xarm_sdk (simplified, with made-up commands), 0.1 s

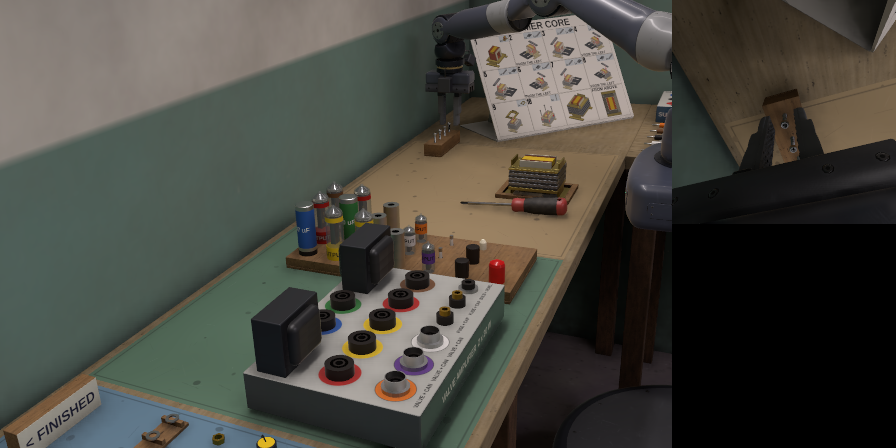R 651 -324 860, 1 1 -100, -100 -1 -1, 24. Base. Camera 28 1426 1329, 45 -81 -37, -89 -46 -7
arm.set_servo_cartesian([651.1, -323.9, 859.6, -179.5, 0.4, -89.4])
arm.set_gripper_position(188)
base.move(0.0, 0.0, 0.0)

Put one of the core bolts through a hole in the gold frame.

arm.set_servo_cartesian([651.0, -324.4, 859.7, -179.5, -0.1, -89.4])
arm.set_gripper_position(3)
base.move(0.0, 0.1, 0.0)
